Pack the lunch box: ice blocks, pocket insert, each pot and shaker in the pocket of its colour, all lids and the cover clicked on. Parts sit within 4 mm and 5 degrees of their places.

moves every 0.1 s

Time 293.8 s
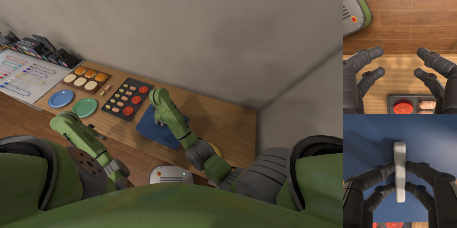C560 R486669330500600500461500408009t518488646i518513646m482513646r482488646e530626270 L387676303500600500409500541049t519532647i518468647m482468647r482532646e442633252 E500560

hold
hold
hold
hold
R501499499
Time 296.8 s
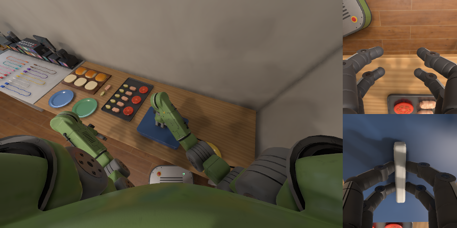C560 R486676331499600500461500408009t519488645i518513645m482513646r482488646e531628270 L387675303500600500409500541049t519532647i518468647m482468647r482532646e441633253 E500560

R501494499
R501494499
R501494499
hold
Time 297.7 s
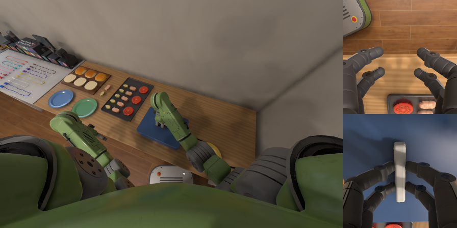C560 R486676330499600500461499408011t519487646i518514646m482514646r482487646e531628269 L387675303500600500409500541049t519532647i518468647m482468647r482532646e442633252 E500560

Rt500499500r500499500
Rt500499500i500501500m500501500r500499500
Rt500498499i500501499m500501499r500499499
Rt500495500i500504500m500504500r500495500
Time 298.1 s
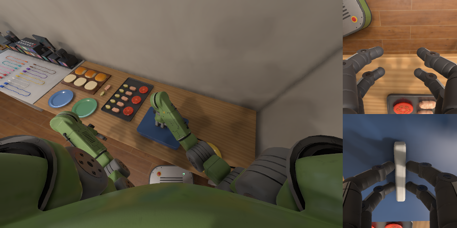C560 R486675330499600500461499408016t519485646i518517646m482516646r482485646e531628269 L387675303500600500409500541049t519532647i518468647m482468647r482532646e442633253 E500560

Ri500505500m500504500
Ri500503500
Rt500498500i500501500r500498500
R501499499t500497500i500502500m500503500r500497500
R501491499r500497500
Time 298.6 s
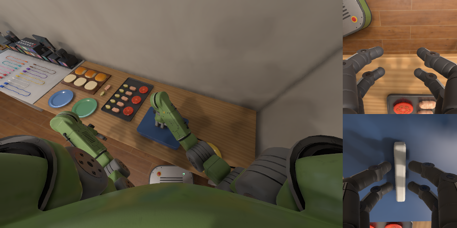C560 R486675330499600499461499408025t519480646i518521646m482520647r482480647e531628269 L387675303500600500409500541049t519532647i518468647m482468647r482532646e442633253 E500560

R501482499t500497500i500503500m500503500r500497500
R503476500t500496500i500504500m500503500r500496500
R506475500i500503500m500503500
R514476503t500496500i500504500m500505500r500495500
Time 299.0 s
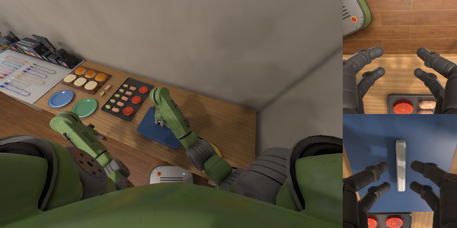C560 R487667331499600500461499408033t519475646i518525646m482524647r482476647e531624270 L387675303500600500409500541049t519532647i518468647m482468647r482532646e442633253 E500560

R522478506m500503500r500497500
R531482508t500495500i500505500m500505500r500495500
R537486510t500497500i500503500m500503500r500497500
R539488511t500495500i500505500m500505500r500495500
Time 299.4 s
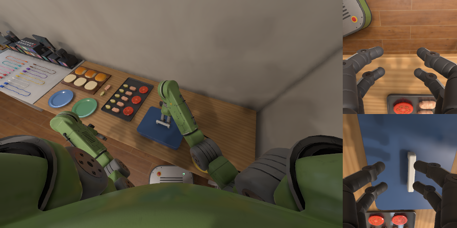C560 R498659334499600500461499408042t519471646i518529647m482529647r482471647e535620270 L387675303500600500409500541049t519532647i518468647m482468647r482532646e442633253 E500560

R539488511t500497500i500503500m500503500r500497500
R538488510t500495500i500506500m500506500r500494500
R538488511t500498500i500503500m500503500r500497500
R538488510t500495500i500506500m500506500r500494500
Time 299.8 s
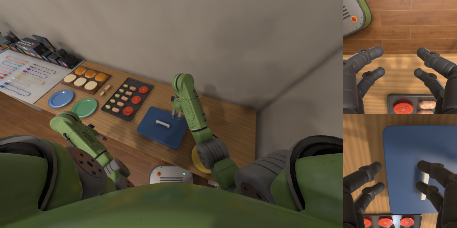C560 R514655339499600499461499408052t519466646i518534647m482534647r482466647e540616270 L387675303500600500409500541049t519532647i518468647m482468647r482532646e442633253 E500560

R536488510t500497500i500503500m500503500r500497500
R529491508t500495500i500505500m500505500r500496500
R520494505i500503500m500503500r500497500
R511496502
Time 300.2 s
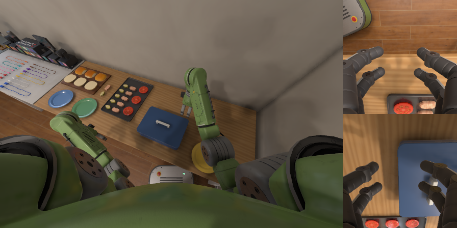C560 R526651342499600499461499408061t519461646i518539647m482539647r482462647e543613271 L387675303500600500409500541049t519532647i518468647m482468647r482532646e441633253 E500560

hold
hold
hold
hold
